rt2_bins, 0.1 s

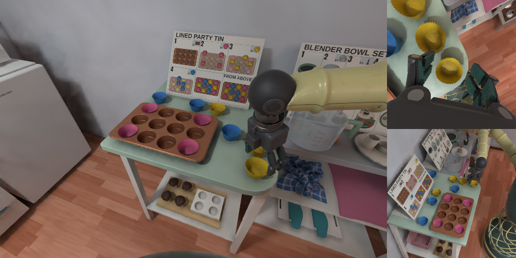R 488 -135 869, 15 -21 -97, -82 -57 0, 80. Head 9 41. Camera 133 13 1263, 74 12 -66, 16 -99 0

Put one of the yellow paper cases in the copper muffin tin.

0 128 128 126 128 128 128 73 128 128
